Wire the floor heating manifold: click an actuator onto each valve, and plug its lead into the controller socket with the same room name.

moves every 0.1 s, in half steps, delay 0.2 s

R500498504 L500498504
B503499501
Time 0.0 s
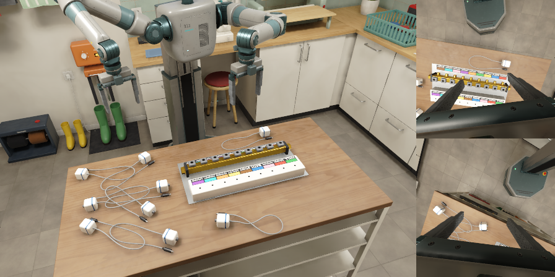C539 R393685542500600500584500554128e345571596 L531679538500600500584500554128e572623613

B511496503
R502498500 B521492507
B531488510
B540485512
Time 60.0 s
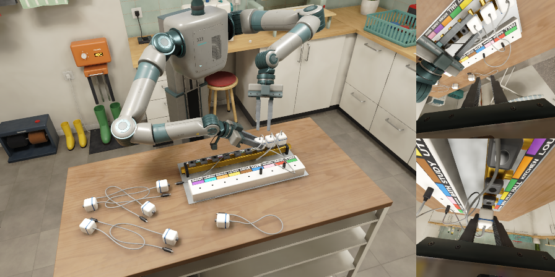C539 R546720511580557521474500597039e408681493 L543683485491582443599499483029e605611585

R498502504500500502500
R500494504
R500492504500500500500
hold
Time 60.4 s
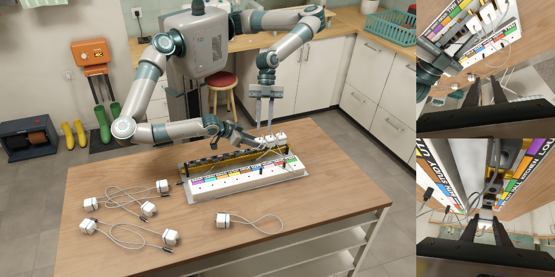C539 R546720511580557521474500597039e407681493 L543684484491582443599499484029e605611585

hold
hold
hold
R500492504500500500514
hold
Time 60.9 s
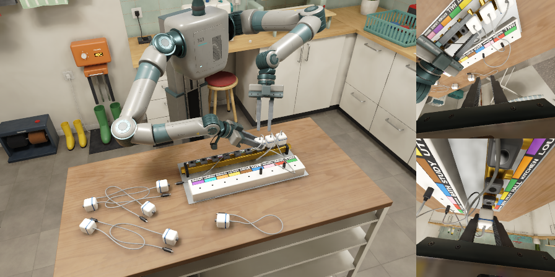C539 R546720511579557521474500597039e407681493 L543683484491582443599499483029e605611585

hold
hold
R492498499
R480488497
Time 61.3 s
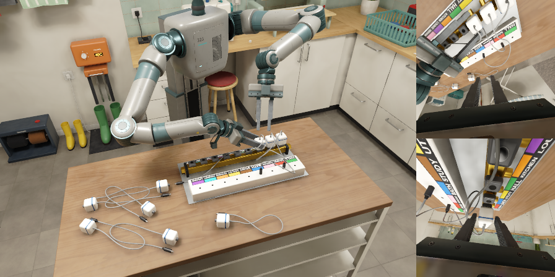C539 R546719511579557521474500597053e407681493 L543683484491582443599499483029e605611585

R455466491
R427444485
R411420480
R411402482
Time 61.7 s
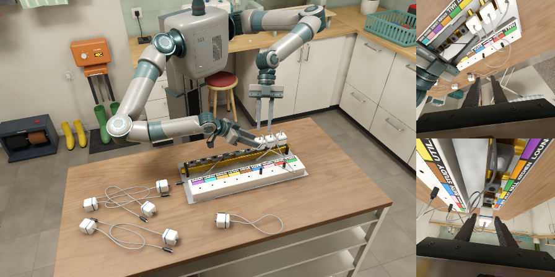C539 R541716510579557521474500597053e404678493 L543683484491582443599499483029e605611585

R431404487
R454424493
R478452498
R492478501
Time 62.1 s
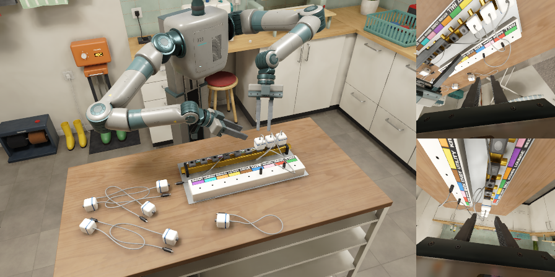C539 R526700506580557521474500597053e388664494 L543683484491582443599499483029e605611585

hold
hold
hold
hold
hold
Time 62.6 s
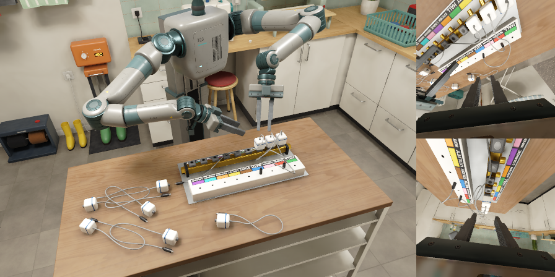C539 R524696505579557521474500597053e385660495 L543683484491582443599499483029e606611585

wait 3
B499498505
B496493519
B493487537
B491483550
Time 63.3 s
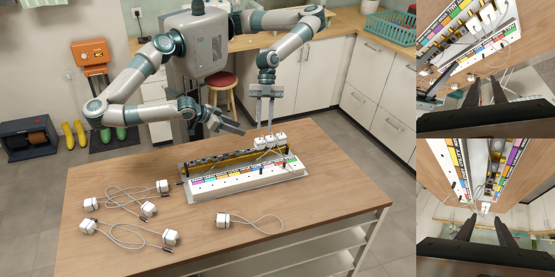C539 R525696506579557522473500596053e386660494 L544683485492582443599499485029e605611586

B490481554
B491483549
B494487537
R502500502 B497494519
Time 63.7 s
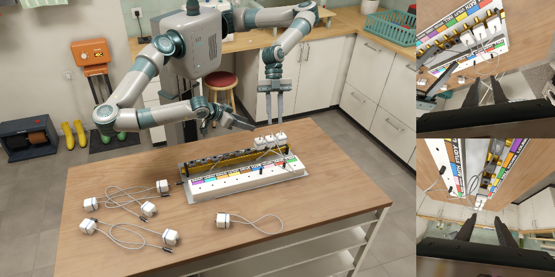C539 R535696513575557534459500591053e398660482 L557683496500582442600499500029e603611602

hold
hold
hold
hold
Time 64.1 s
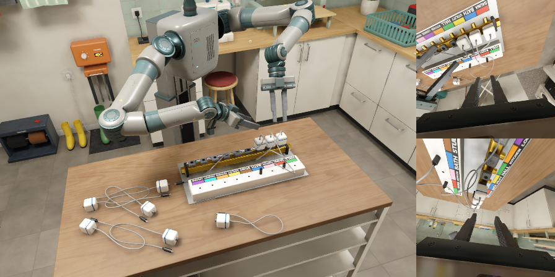C539 R539696516573557538454500589053e406660476 L562684499503582442600499504029e601612611

hold
hold
hold
hold
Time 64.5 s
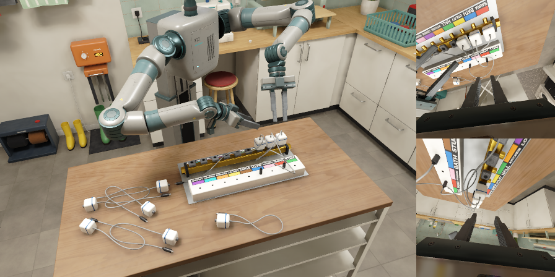C539 R538696516573557537454500589053e406660476 L562683499503582442600499504029e602611611

R492498499494502494471
R482498495487504483500
R465500484476506468500
R453500479469508458500
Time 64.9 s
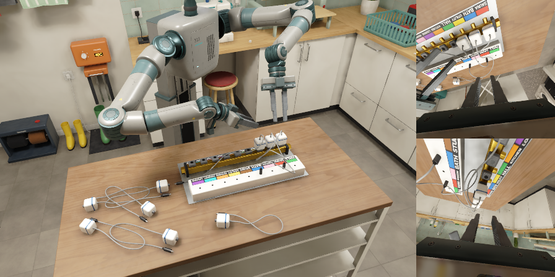C539 R538696515575556536455503589024e405660476 L562683499503582442600499504029e602611611

R457500483473506462500
R470498492480504473500
R484498497487502481500
R488500495489502485500
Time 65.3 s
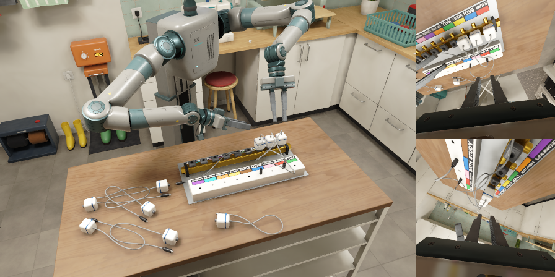C539 R530696512587543524462527588024e390654481 L561683499503582442600499504029e602611611

R486498495489502485500
R484498497489500485500
R484498499489500485500
R484498497489500485500
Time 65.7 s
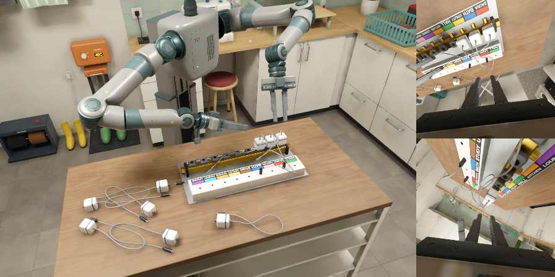C539 R528696510591535521466537587024e386652484 L562684499503582442600499504029e602611611

R486500499489502487500
R484498497491502487500
R482498497489500483500
R478498493485498481500
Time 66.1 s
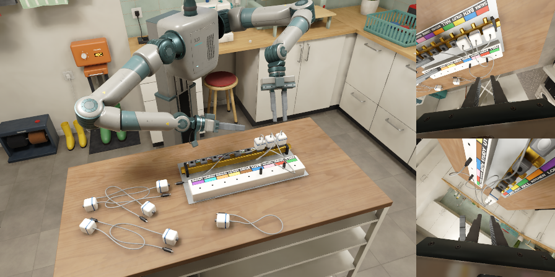C539 R526696509594529518470546584024e381654486 L562683499503582442600499504029e602611611

R474500492481498479500
R472500492481496479500
R473500490481496479500
R473498488480496477500
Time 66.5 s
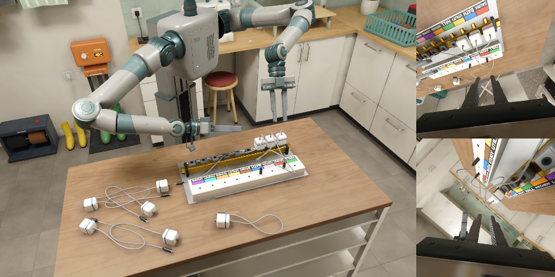C539 R522696507597519517475556579024e376658491 L562683499503582442600499504029e602611611

R463498483472494468500
R451500479463490459500e482522523
R444500474457486457500
R446500476457484459500
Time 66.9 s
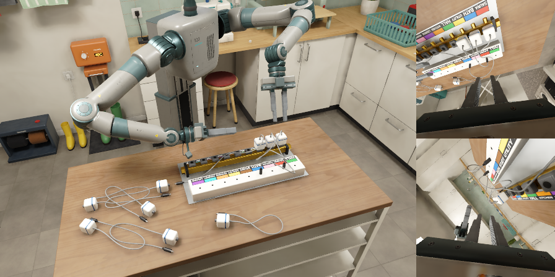C539 R516697504598505519483571568024e372661496 L562683499503582442600499504029e602611611

R449500480460482467500
R455500483462480473500
R457498483463480477500
R459498483463480477500
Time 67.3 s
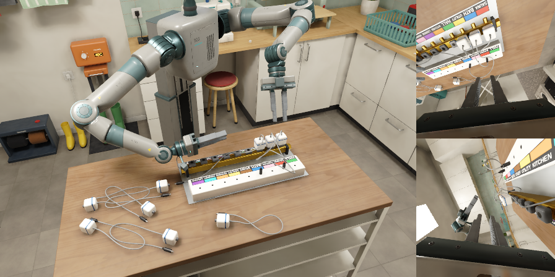C539 R506697499595488530496589546024e370664498 L562683499503582442600499504029e602611611

R459498483463480479500
R459498483463478479500
R461498483465478484500
R461498483465476486500
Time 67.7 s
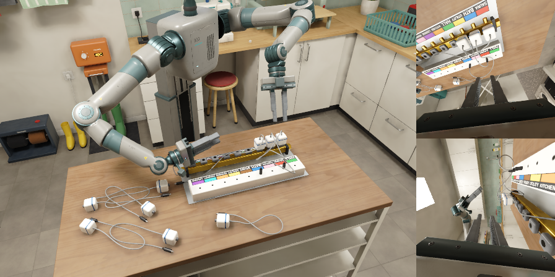C539 R499697496588485545505597524024e372665497 L562683499503582442600499504029e602611611

R461498483465476488500
R461500483463476489500
R459502483461476491500
R459502483458474493500
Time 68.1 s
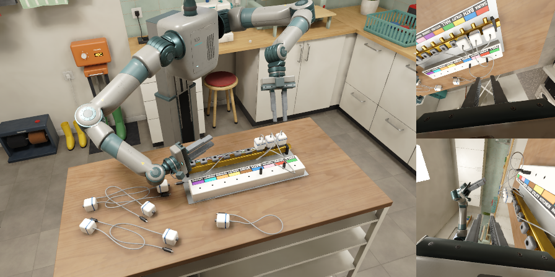C539 R492698492579489561512599503024e375666495 L562683499503582442600499504029e602611611

R457504483456472495500
R457506481454470497500
R457510481450468501500
R457512481448466504500
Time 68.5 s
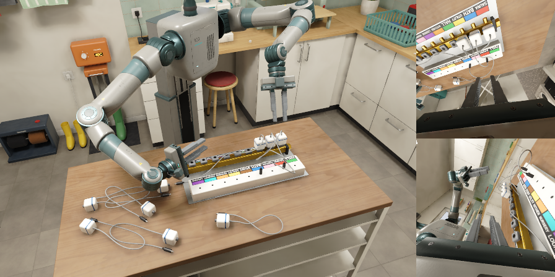C539 R484699488567504574518596479024e379665492 L562683499503582442600499504029e602611611

R457516483445466510500
R455522483443466514500
R455528483438468520500
R457532481434470524500
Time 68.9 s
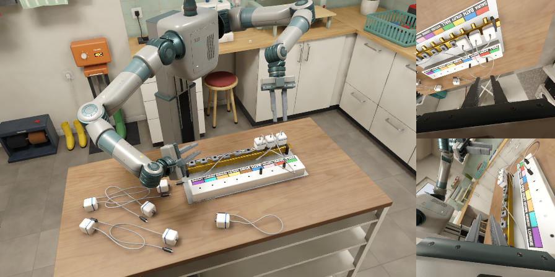C539 R476702484550531580522586453024e382661488 L562683499503582442600499505029e602611611

R459536481432472529500
R461542483432474533500
R465548486433480538500
R467552486431484541500
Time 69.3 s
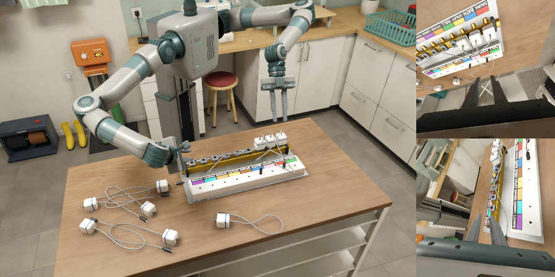C539 R469708480528568567521564426024e382651485 L562683499503582442600499504029e602611611

R471558488431488543500
R473560488433492545500
R477560490437498542500
R481552489441500538500
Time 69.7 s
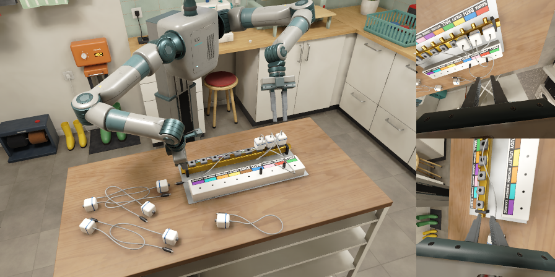C539 R463719478500594534517533407024e382648485 L562683499503582442600499504029e602611611

R486538493454502529500
R492524495469502520500
R496512500
R498504502494500504500
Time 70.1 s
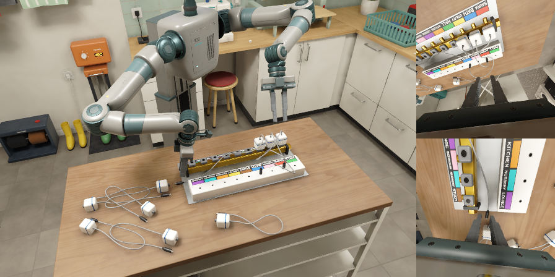C539 R460728476479598501513504401024e389659483 L562683499503582442600499504029e602611611

hold
hold
hold
R496512502
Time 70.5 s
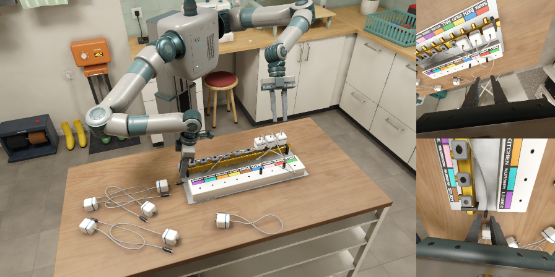C539 R459729475476597497512500401024e391662483 L562683499503582442600499504029e602611611

R492526501500500502500
R486542501
R486548501
R486548501
R488540501
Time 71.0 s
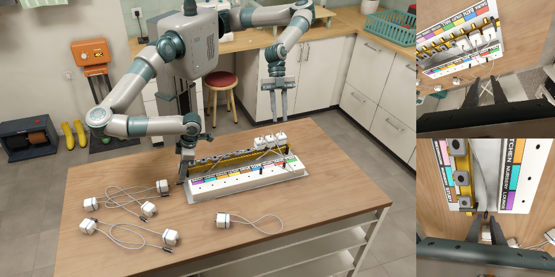C539 R458733475475597497512500401024e390663484 L562683499503582442600499504029e602611611

R494524502
R498508502
hold
R500500502500500500476
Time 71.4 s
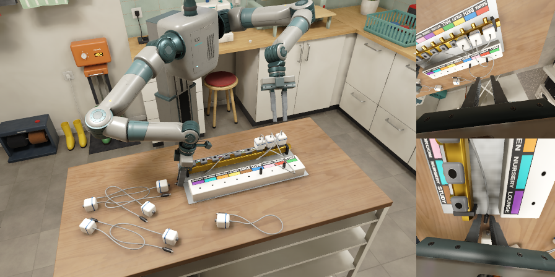C539 R456741475475597497512500401024e389665485 L562683499503582442600499504029e602611611

hold
hold
hold
hold
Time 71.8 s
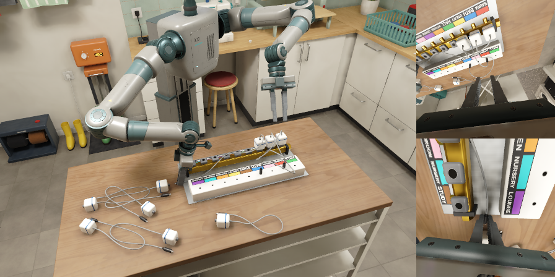C539 R456741475475597497512500401012e389665485 L562683499503582442600499504029e602611611

hold
R500484502
R500464500500498498500
R506428498509494493500
R515400493519490485500
R536390478534482472500
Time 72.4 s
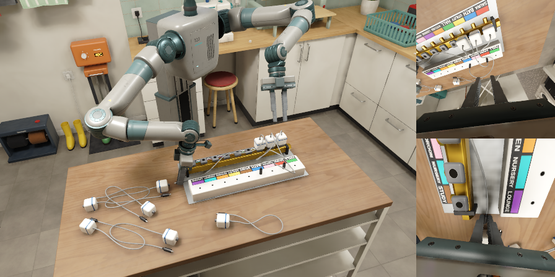C539 R456739475475597497512500401011e389663485 L562684499503582442600499504029e602611611

R561396462547472457500
R586412446554466446500
R603428435554466440500
R613442432550466437500
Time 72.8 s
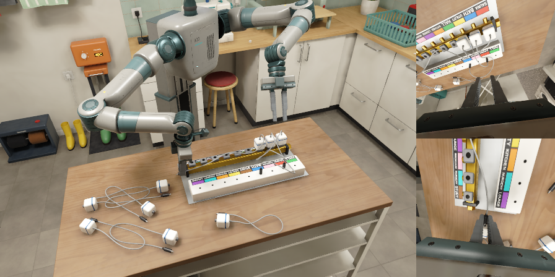C539 R462721471490599514524516404011e387653483 L562683499503582442600499504029e602611611

R617452438547468435500e616568470
R617462454543470431500e618546470
R616474472539474429500e618542478
R614494500537478426500
